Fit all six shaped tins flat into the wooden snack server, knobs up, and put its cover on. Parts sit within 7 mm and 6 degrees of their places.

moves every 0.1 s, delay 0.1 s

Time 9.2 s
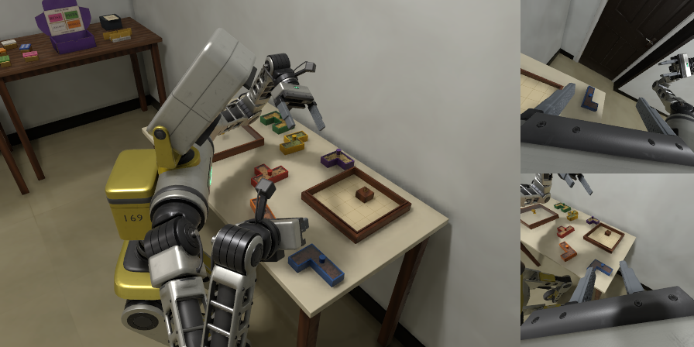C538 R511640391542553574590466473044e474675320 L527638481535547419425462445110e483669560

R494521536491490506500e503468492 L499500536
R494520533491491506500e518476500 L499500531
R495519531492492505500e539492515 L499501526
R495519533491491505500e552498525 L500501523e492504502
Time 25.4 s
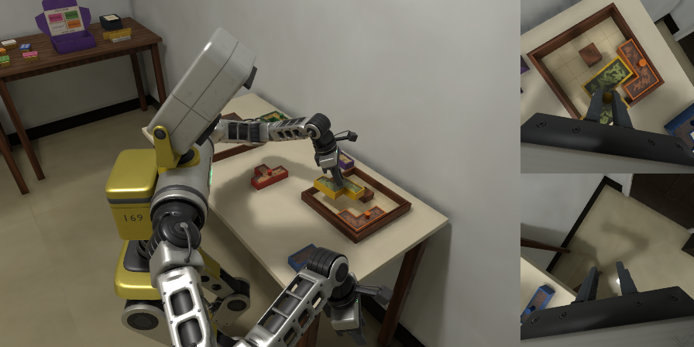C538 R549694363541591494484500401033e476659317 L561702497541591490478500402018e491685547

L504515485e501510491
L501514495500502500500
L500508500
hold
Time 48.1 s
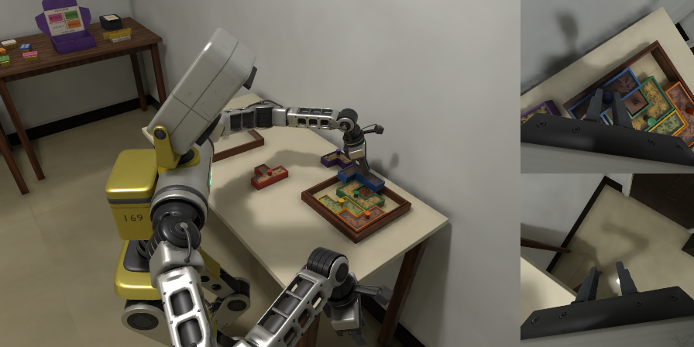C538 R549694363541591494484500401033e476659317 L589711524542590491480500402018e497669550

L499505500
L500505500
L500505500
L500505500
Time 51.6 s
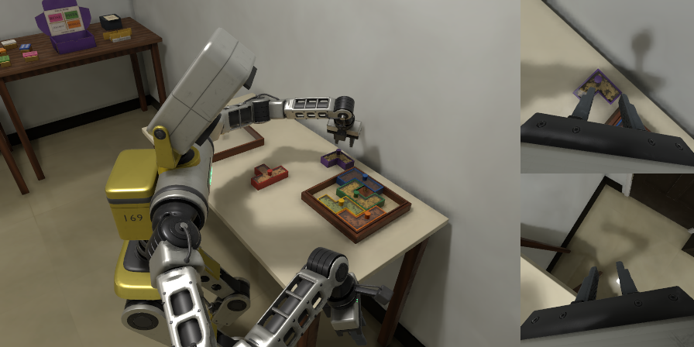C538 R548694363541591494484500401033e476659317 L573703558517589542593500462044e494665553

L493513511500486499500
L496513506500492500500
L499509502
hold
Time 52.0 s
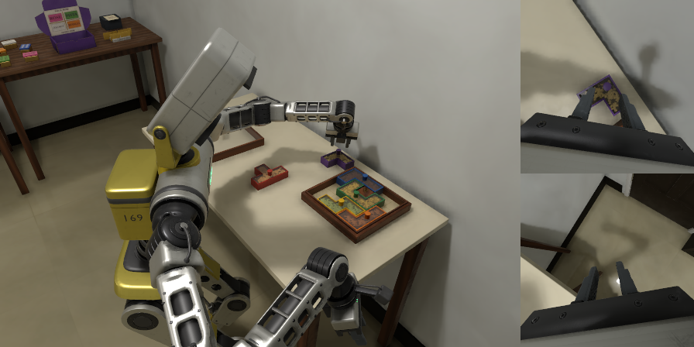C538 R548694363541591494484500401033e476659317 L570708563509589545598500480044e495667552

L500500500
hold
L500501501
L501509505
L502517509
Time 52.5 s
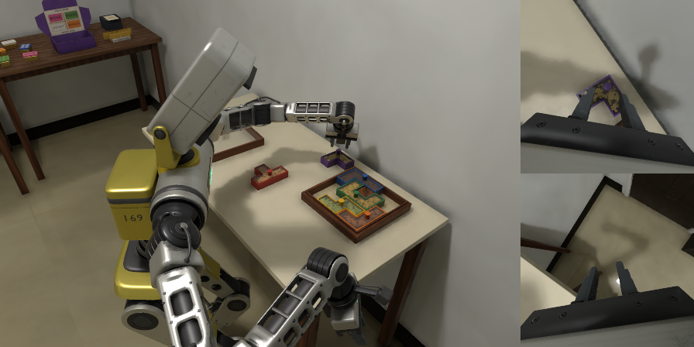C538 R548694363541591494484500401033e476659317 L570709563509589545598500480044e495667552

L502520510
L502518509
L502514507
L501511505
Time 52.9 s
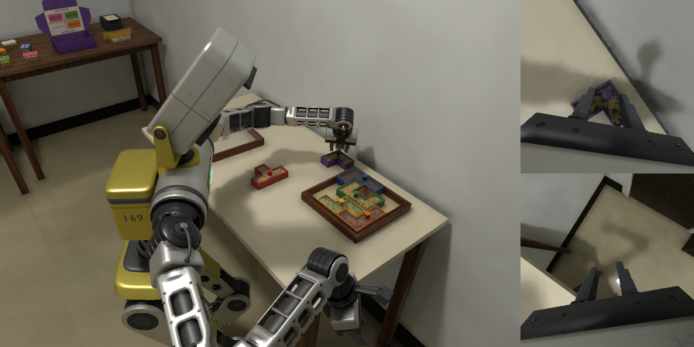C538 R548694363541591494484500401033e476659317 L571717567509589545598500480044e494669551

L500506503
hold
hold
L500500500500500500460
L500500500500500500460
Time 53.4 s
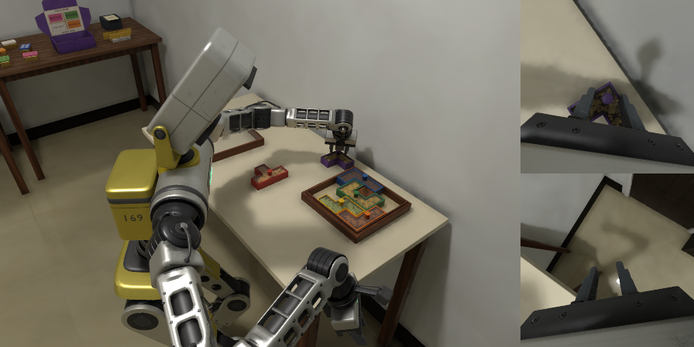C538 R548694363541591494484500401033e476659317 L571719568509589545598500479044e494670551

L500500500500500500460
L500500500500500500482
hold
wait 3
L500487500
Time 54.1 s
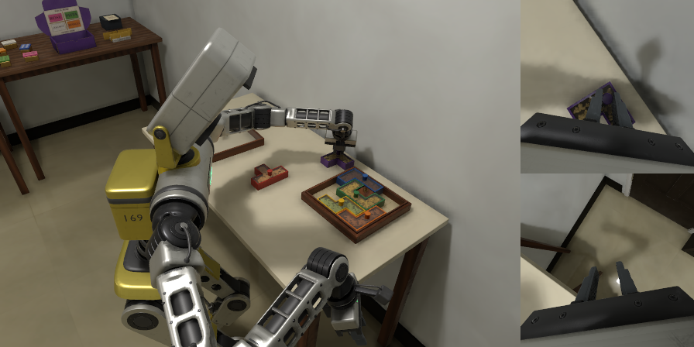C538 R548694363541591494484500401033e476659317 L571719568509589545598500479018e494670551

L501474498500501500500
L506462489500507500500
L513459478500514500500
L519468466500521500500
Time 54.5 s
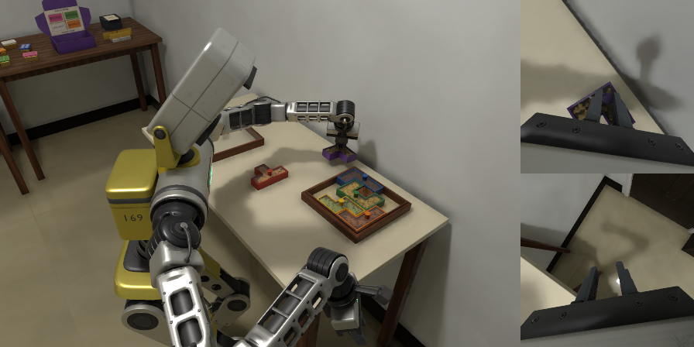C538 R548694363541591494484500401033e476659317 L573707565513589544596500472018e495667552

L523482458500525500500
L525493454500528500500
L525497453500528500500
L525500453499528500500
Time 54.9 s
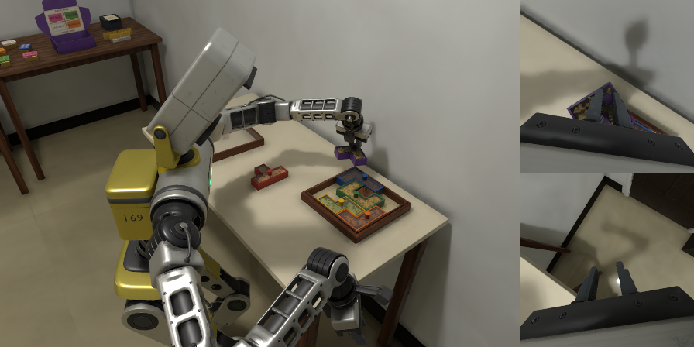C538 R549694363541591494484500401033e476659317 L583700547528589536579500438018e499664549

L525500453499529500500
L525500453500529499500
L524499453500528499500
L523500453500528500500
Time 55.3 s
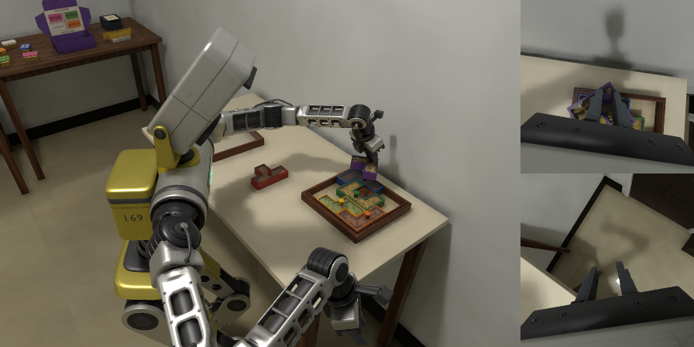C538 R549694363541591494484500401033e476659317 L594700526541589521546500411018e505664542

L523500453500528500500
L522502454500527500500
L520504456500526500500
L517510463500522500500
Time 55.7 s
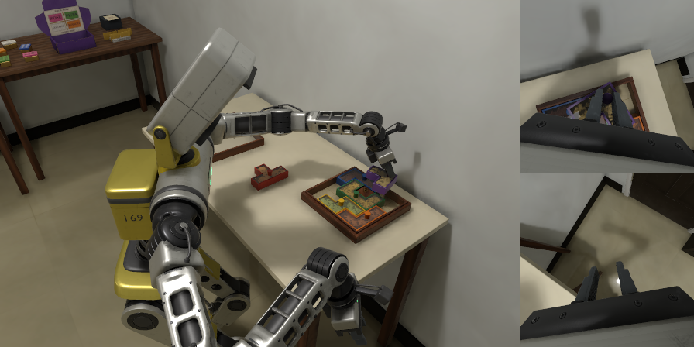C538 R548694363541591494484500401033e476659317 L604701506545589503506500400018e512664532

L513513472499517499500
L507515484499510499500
L502514495
L500509499
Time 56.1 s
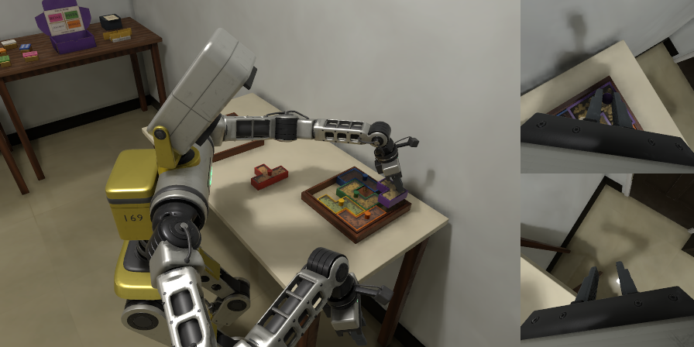C538 R549694363541591494484500401033e476659317 L609707496546589493485500401018e516664523

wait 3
L500500501
hold
L500502501
L500504500
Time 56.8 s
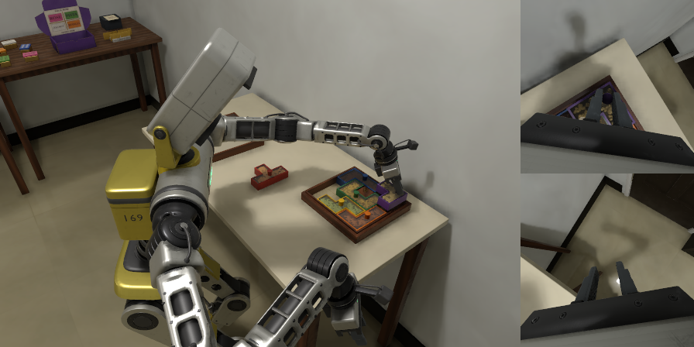C538 R549694363541591494484500401033e476659317 L609708496546589493485500401018e515666523

L500506500
L500505500
L500505500
L500505500
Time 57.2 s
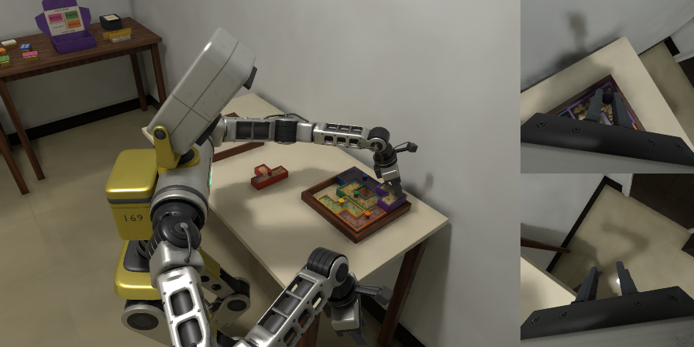C538 R549694363541591494484500401033e476659317 L609711496546589493485500401018e515666522

L500506500
L500506500
L499506500
L500505500
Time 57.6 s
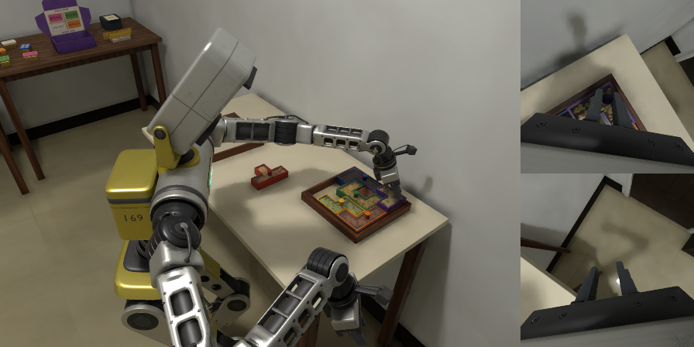C538 R549694363541591494484500401033e476659317 L609713496545589493485500401018e515668522

L500505500
L500505499
L500505500
L500505500
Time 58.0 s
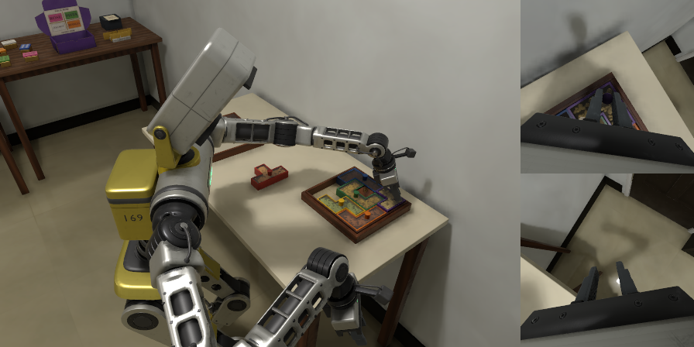C538 R549694363541591494484500401033e476659317 L609716496546589493485499401018e515669522

L500504500
L500502500
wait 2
L500501500500500500515
hold
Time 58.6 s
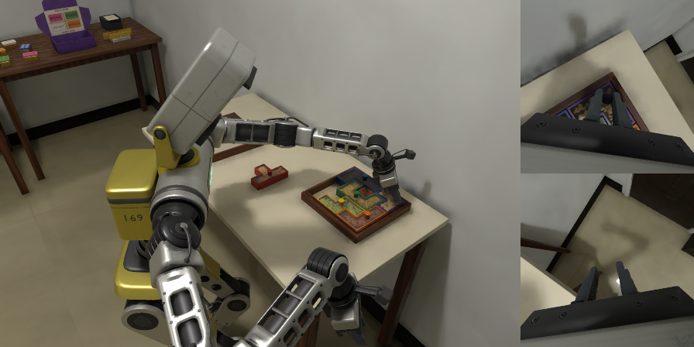C538 R548694363541591494484500401033e476659317 L609717496546589493485500401018e515669522

hold
hold
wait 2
L500489500
L498477501500499500500
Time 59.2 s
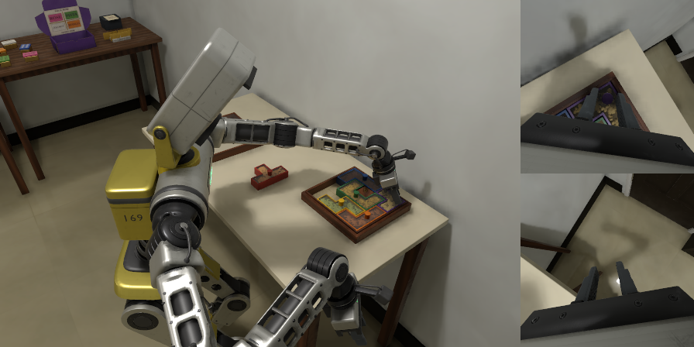C538 R548694363541591494484500401033e476659317 L609717496546589493485500401033e515669522

L488468505500493500500
L476468510500485500511
L466477514499479500500
L460488516499475500500
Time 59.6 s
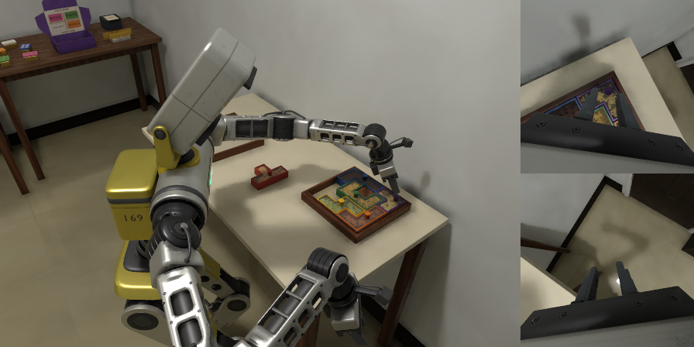C538 R549694363541591494484500401033e476659317 L603705498546589498496500400041e513666529

L457496518499474500500
L456500518499473501500
L455501517498473501500
L455501516499473501500
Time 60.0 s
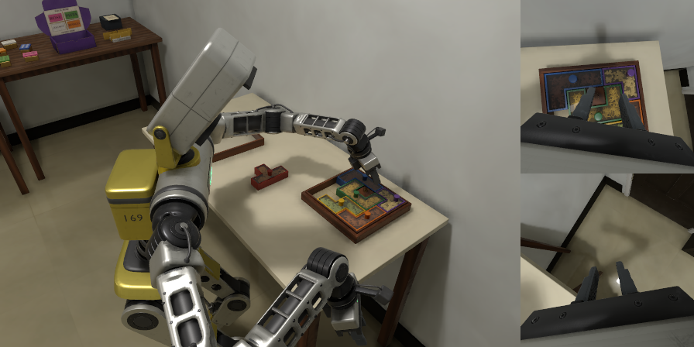C538 R548694363541591494484500401033e476659317 L585702505545588514533498406044e505668541

L455501517499473501500
L455501517499473501500
L455501517499473501500e486493517
L455501516498474501500e486483519
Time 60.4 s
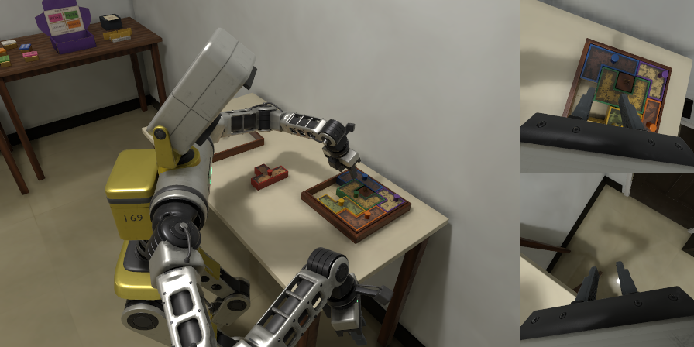C538 R548694363541591494484500401033e476659317 L566702512536589528567496426044e498670548

L454501516498473502500e486481518
L453501516498473502500e485480517
L453501516499473502500e484477517
L453500515499473502500e483477516
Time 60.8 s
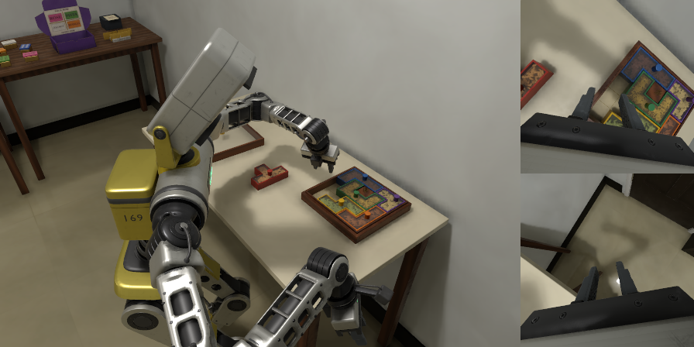C538 R549694363541591494484500401033e476659317 L546702519522590537590495457044e492662556

L454500515498473502500e480480516
L453501515498473502500e478484514
L453502514498473502500e476491513
L454504513498474502500e474494513
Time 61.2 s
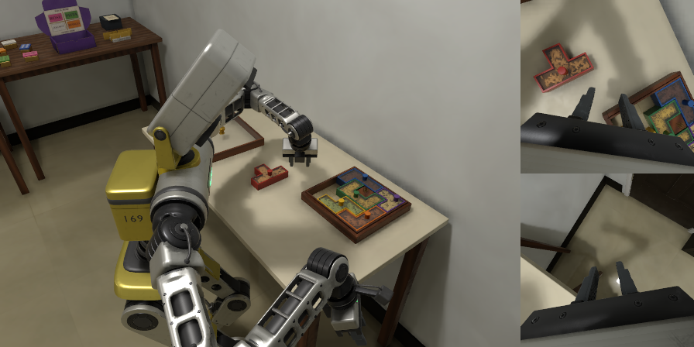C538 R549694363540591494484500401033e476659317 L526702525505591540600496496044e483654563

L458507512498476503500
L466508510499480502500
L477511507499487501500
L487512503499493501500
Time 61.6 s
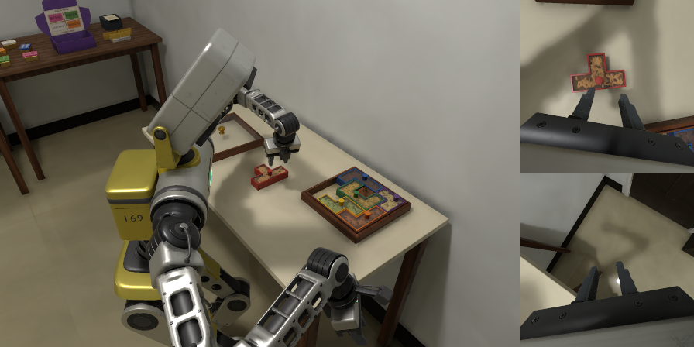C538 R548694363541591494484500401033e476659317 L509705530489592537595499531044e472653568

L495507501500497501500
hold
hold
L499507502
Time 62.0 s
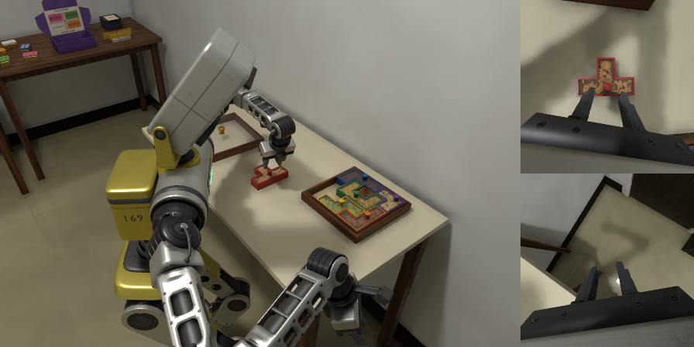C538 R549694363541591494484500401033e476659317 L505708531486592536593500537044e469653569

L498514505
L497517506
L497516506
L498515506
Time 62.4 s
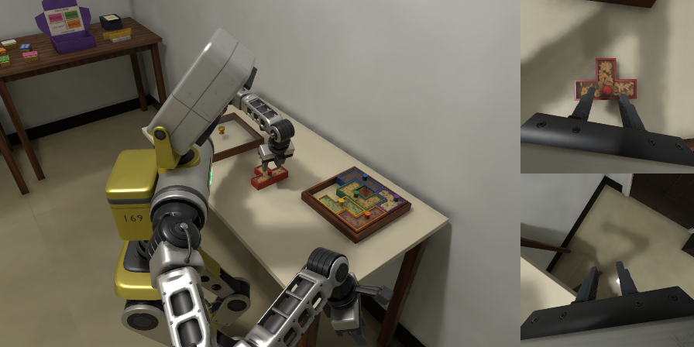C538 R548694363541591494484500401033e476659317 L504713533486592536593500537044e467654569

L499512505
L499509504
L499507503
L499504501
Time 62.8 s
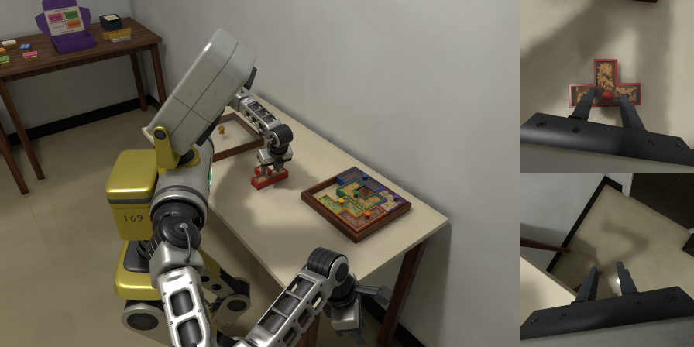C538 R548694363541591494484500401033e476659317 L504718535486592536593500537044e465655569

hold
hold
L500500500500500500460
L500500500500500500460
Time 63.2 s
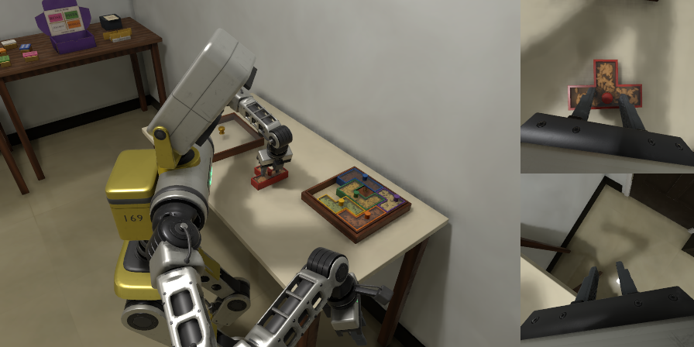C538 R548694363541591494484500401033e476659317 L503719535486592536593500537044e465655569

L500500500500500500471
hold
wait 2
L500488500
L501475500500501500500
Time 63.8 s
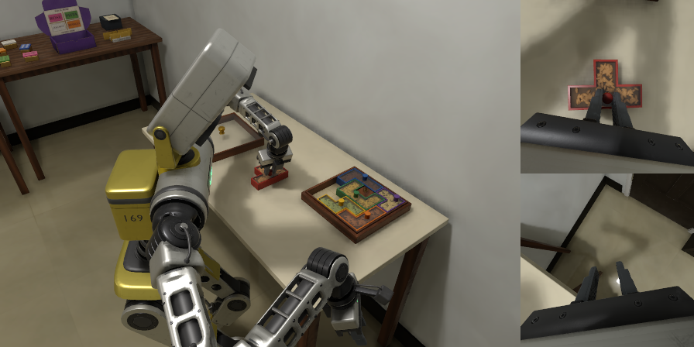C538 R549694363541591494484500401033e476659317 L503719535486592536593500537018e465655569

L505463499500507500500
L509458497500514500500
L513467496500521500500
L515482495500525500500
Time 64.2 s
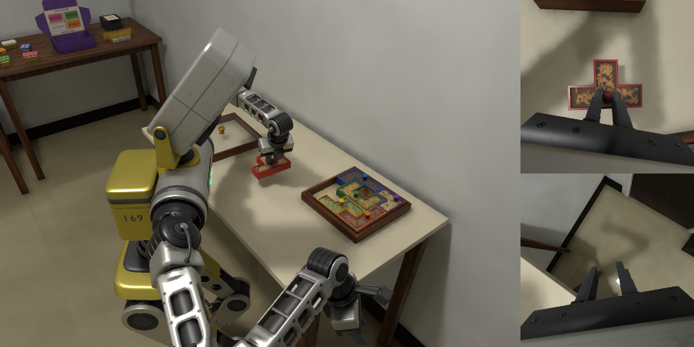C538 R549694363541591494484500401033e476659317 L505705535490592537596500527018e465652570

L517493495500527500500
L518498495500527500500
L517500495500527500500
L517500494500528500500
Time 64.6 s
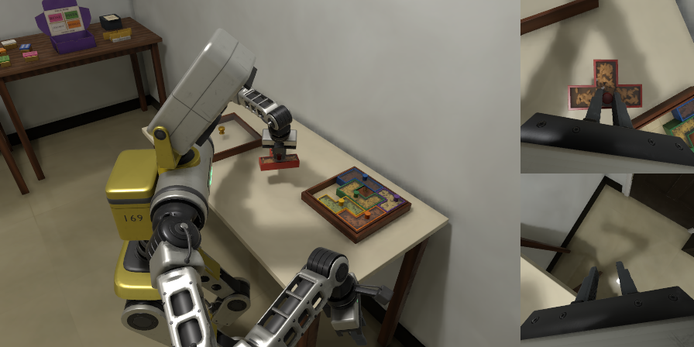C538 R548694363541591494484500401033e476659317 L513700533505592538599500488018e466652569

L517500494500528500500
L516500493500527500500e497496502
L516500493500527500500
L517499493500527499500
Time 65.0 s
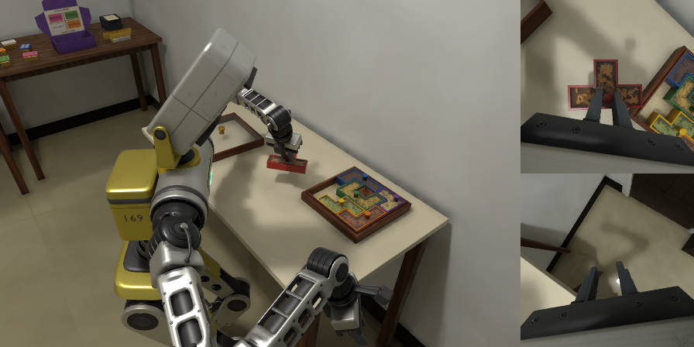C538 R549694363541591494484500401033e476659317 L520700530519592533586500448018e466651570

L516500493500527500500
L516499493500528500500
L516499493500528500500
L515500493500527500500
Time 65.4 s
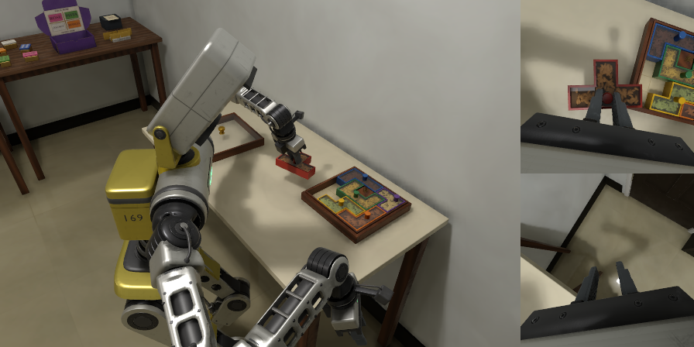C538 R549694363541591494484500401033e476659317 L527700527531592522558500418018e464651570

L515500492500527499500
L515499492500527499500
L515499492500527500500
L514500492500528500500
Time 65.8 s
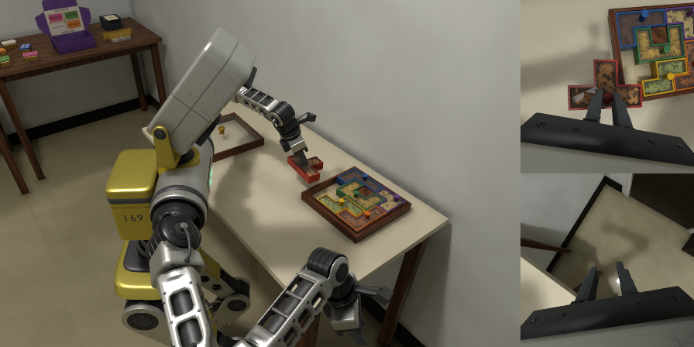C538 R548694363541591494484500401033e476659317 L534700524538592508520500402018e462651570

L514500491500528500500
L514499492500527500500
L514499492500527500500
L513500492500528499500
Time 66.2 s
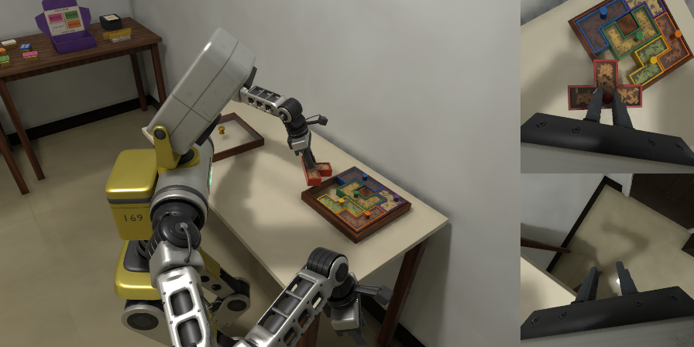C538 R548694363541591494484500401033e476659317 L540700520537592492479500402018e463651570

L513500492500528499500e511498498
L513499492500528500500
L513499493500527500500
L512501493500527500500
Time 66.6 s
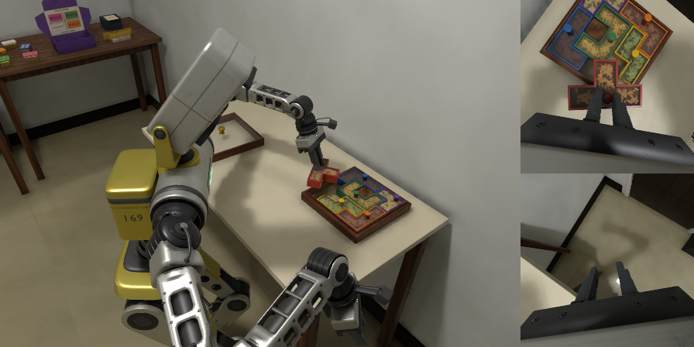C538 R548694363541591494484500401033e476659317 L546700517531592477441500419018e468651569

L511502493500527499500
L510504494500525499500
L509510495500521499500
L507514496501516499500
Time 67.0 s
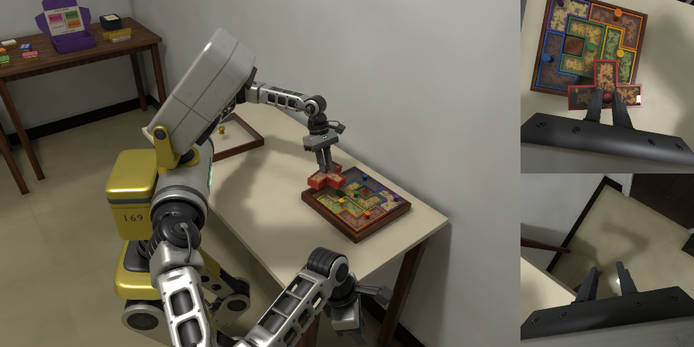C538 R549694363541591494484500401033e476659317 L551701514520592466415500448018e476653566

L504516498501510500500
L501514500
L500508500
hold
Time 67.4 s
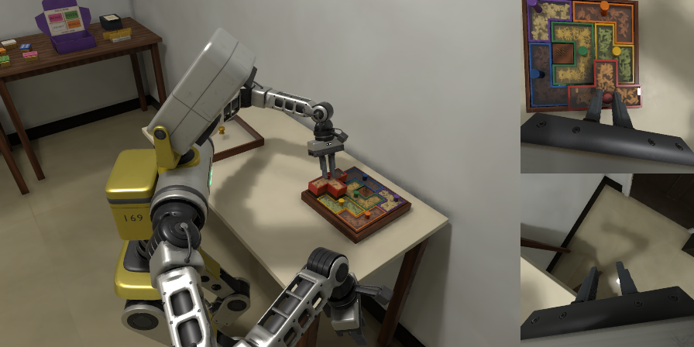C538 R549694363541591494484500401033e476659317 L553708513515592464407500462018e480655564

L500499500
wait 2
L500500500
L500501499
L500503499
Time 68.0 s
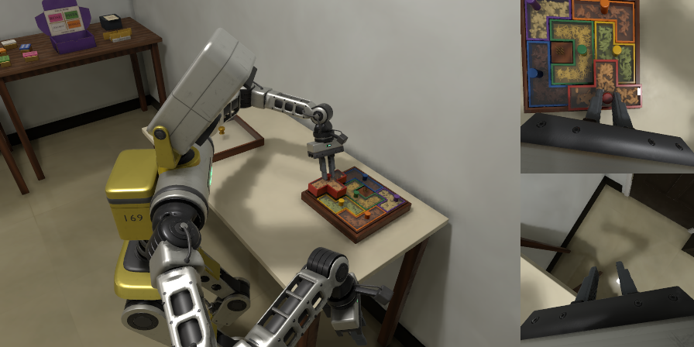C538 R549694363541591494484500401033e476659317 L553708513515592464408500462018e480655564

L499505500
L499506500
L500505500
L500505500
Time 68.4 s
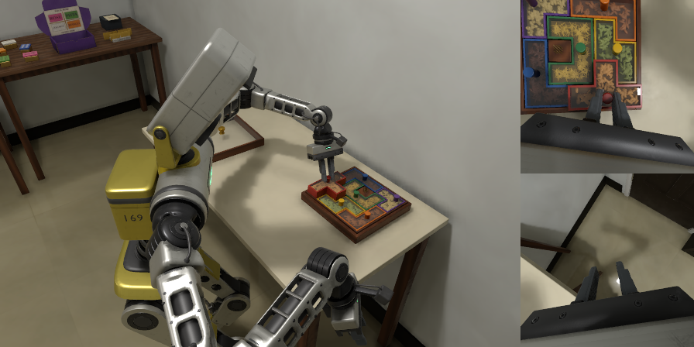C538 R548694363541591494484500401033e476659317 L553711513515592464408500462018e480656564

L500505500
L500505500
L500505500
L500506500
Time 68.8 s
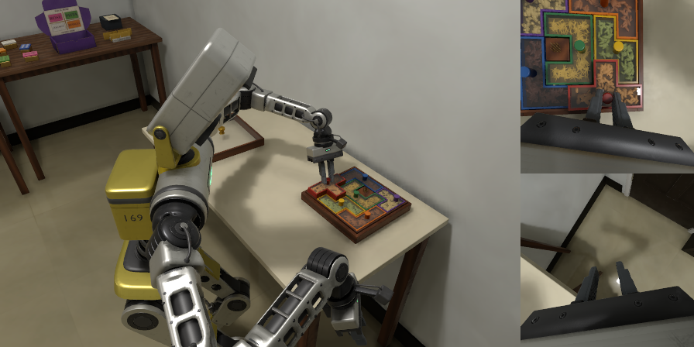C538 R549694363541591494484500401033e476659317 L553713513515592464408500462018e480657564

L500506500
L500505500
L500505500
L500505500
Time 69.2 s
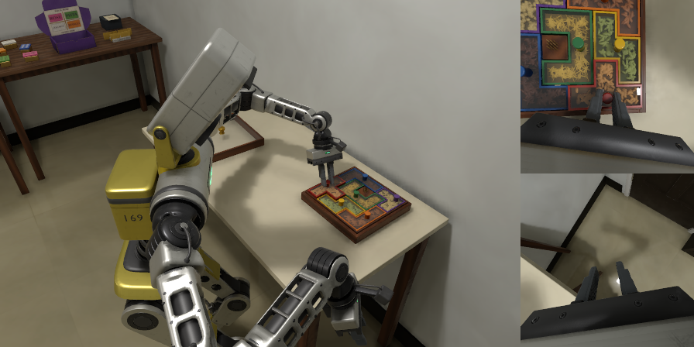C538 R549694363541591494484500401033e476659317 L553715513515592464408500462018e480657564

L500505500
hold
hold
hold
L500500500500500500515
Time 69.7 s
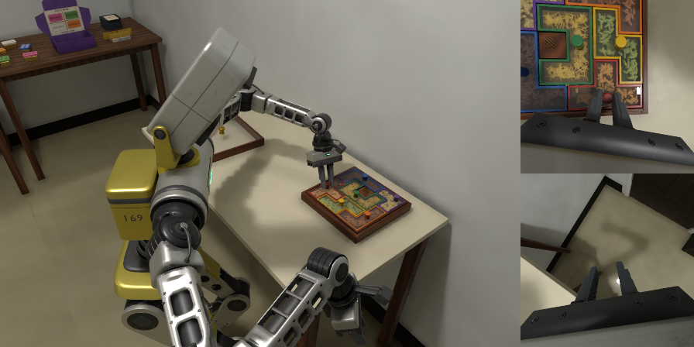C538 R548694363541591494484500401033e476659317 L553717513515592464408500462018e480658564

hold
hold
hold
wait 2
L500488500e500492501
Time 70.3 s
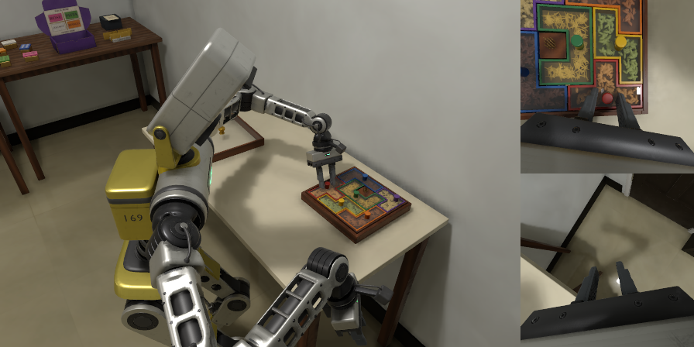C538 R548694363541591494484500401033e476659317 L553717513515592464408500462033e480658564

L498475502500498500500
L490467510500491500500
L480468520500483500521
L472478527500477500500
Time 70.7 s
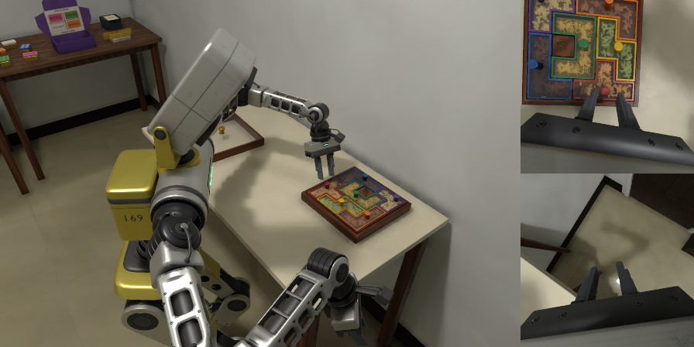C538 R549694363540591494484500401033e476659317 L550707515518592466411500454033e477654565

L469490530500473500500
L468497532500472500500
L467499532500472500500
L467500532500472500500
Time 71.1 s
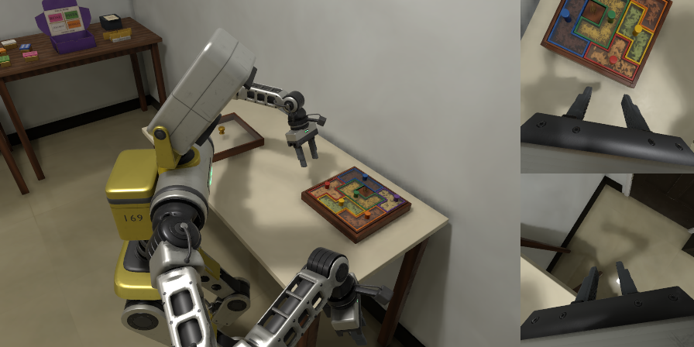C538 R549694363541591494484500401033e476659317 L536702529531592476437501423054e457651571

L467501533501472500500
L467501533501472500500
L466500533500472500500
L465500533500472500500e456496489
